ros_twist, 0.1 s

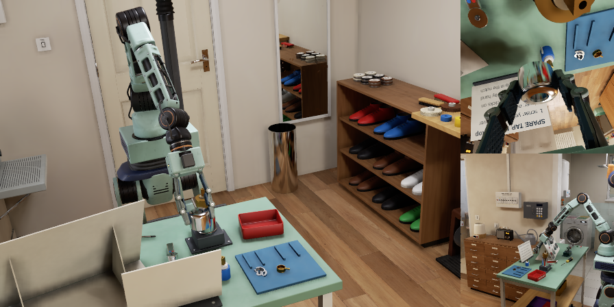R 646 -2 165, 55 1 -83, -1 100 0, 57. Base. Camera 1865 -289 838, -88 29 -37, 34 94 -8

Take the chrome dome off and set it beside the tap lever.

twist: {linear: {x: 0.077, y: -0.111, z: -0.176}, angular: {x: -0.03, y: -0.08, z: -0.20}}
gripper: {position: 0.045}
cmd_vel: {linear: {x: 0.000, y: 0.000}, angular: {z: 0.00}}
